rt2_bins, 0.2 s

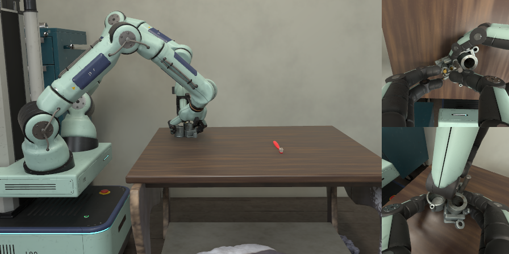R 518 177 526, -33 69 -64, 90 44 1, 74, tips 0 -48 176, 15 45 178, -15 53 178. L 511 229 552, 0 0 -100, 10 -99 0, 13, tips 0 19 159, 15 -18 160, -15 -17 160. Camera 648 -1617 863, -6 98 -18, 100 5 -2

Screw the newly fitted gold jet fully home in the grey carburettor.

0 128 128 128 128 128 128 155 128 128 128 128 128 128 128 128 128 128 128 128 128 128 134 234 128 128 128 128 128 128 128 128 128
